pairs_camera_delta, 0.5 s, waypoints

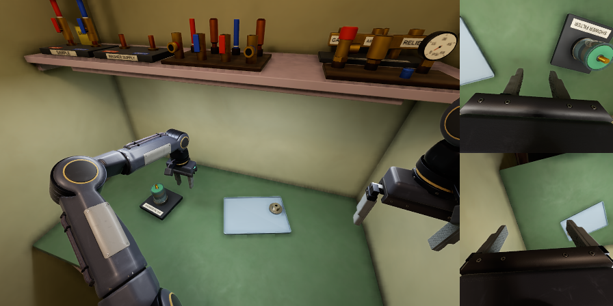R 308 142 352, 0 80 60, -91 -25 33, 110. L -191 130 810, 0 80 61, -94 -20 26, 48. Base. Camera 742, 0 -80 -60

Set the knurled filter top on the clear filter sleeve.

R: position x=+0 y=+0 z=+0 rotation rx=+0.1 ry=+0.0 rz=+0.0 | L: position x=+194 y=+37 z=+12 rotation rx=+0.1 ry=+0.1 rz=-0.1 | base forward=+0 left=+0 turn_left=+0.0
